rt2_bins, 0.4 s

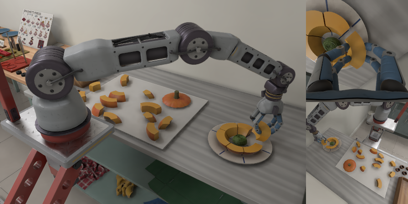R 752 -522 81, -1 1 -100, 57 -82 -2, 31, tips 18 -24 146, 18 23 145, -18 23 146, -18 -24 146. Base. Camera -193 -627 751, 69 49 -54, 57 -82 -2

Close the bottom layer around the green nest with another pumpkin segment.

0 124 133 119 132 133 126 221 128 128 128 128 128 128 128 128 128 128 128 128 128 128 128
